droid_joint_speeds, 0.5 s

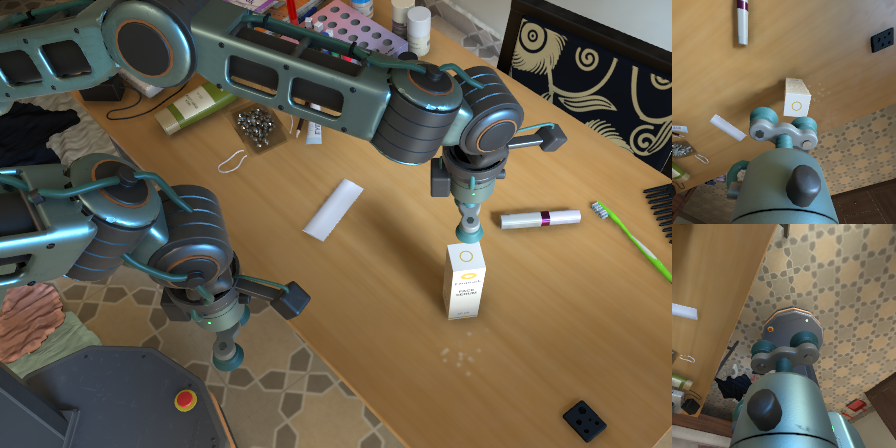R joints 152 -4 36 109 18 -44 21, 457 -37 248, 0 0 -100, 0 -100 0, 40. L joints 115 -7 19 43 41 -66 -25, 714 154 196, 2 2 -100, 0 -100 -2, 40. Torso joints 594. Camera 643 -345 913, -11 56 -82, 99 7 -8

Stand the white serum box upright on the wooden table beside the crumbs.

[0.00, 0.00, 0.00, 0.00, 0.00, 0.00, 0.00, 0.00, 0.04, -0.01, -0.02, 0.00, 0.00, -0.05, 0.00, 0.00, 0.000]
